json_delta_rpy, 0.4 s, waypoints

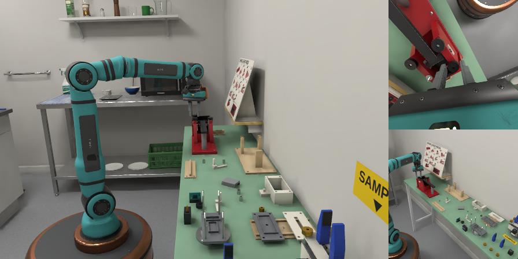R 481 345 145, 0 -1 -100, -99 16 0, 32. Camera 761 -1204 490, -17 95 -26, 98 17 -3

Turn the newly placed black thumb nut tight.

{"arm": {"position": {"x": -0.5, "y": -0.5, "z": 0.2}, "rotation": {"roll": 0.0, "pitch": 0.0, "yaw": 58.5}}}
